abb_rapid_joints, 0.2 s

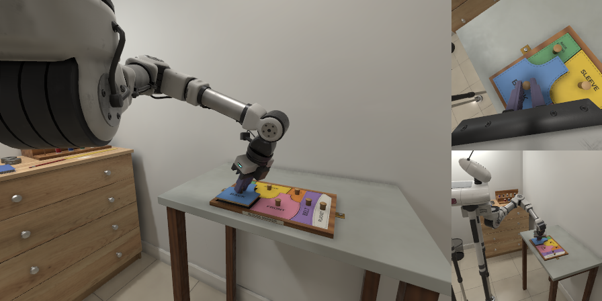R joints -46 104 107 124 100 95 -155, 651 22 42, 11 49 -87, 97 -23 0, 16. Torso joints 661. Base. Camera 168 -293 282, 77 60 -21, 61 -79 -1
MoveAbsJ [-45.6,104.5,107.5,124.0,100.5,94.6,-154.7], vmax, fine, tool0;
g_MoveTo 15.7;
Set_torso [661.2];
Set_base [0.0,0.0,0.0];

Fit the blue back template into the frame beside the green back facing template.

MoveAbsJ [-45.5,104.2,108.0,124.0,100.9,94.4,-154.9], vmax, fine, tool0;
g_MoveTo 0.0;
Set_base [-0.1,0.0,0.0];
